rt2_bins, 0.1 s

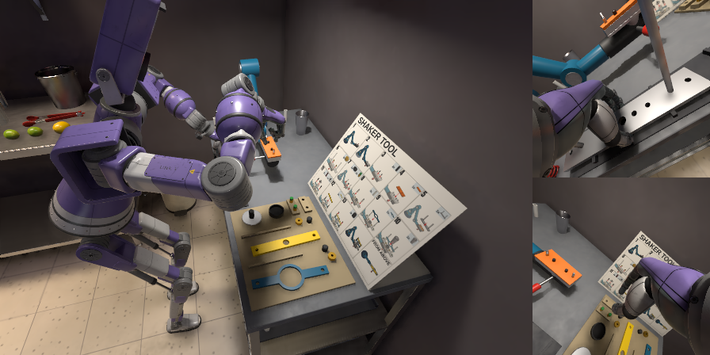R 505 -64 307, 0 0 -100, 99 17 0, 11, tips 15 29 124, 15 65 125, 6 43 74, -10 40 66. L 371 286 26, 0 0 -100, -100 2 0, 50, tips 15 -14 124, 24 -79 125, 7 -79 125, -10 -41 58. Base. Camera 303 -792 796, 19 73 -65, 97 -25 -1

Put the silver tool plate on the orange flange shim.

0 128 128 128 128 128 128 226 128 128 128 128 128 128 128 128 128 128 128 128 129 126 141 128 128 128 162 128 128 128 128 128 128 128 128 128 128 127 127 128 128 128
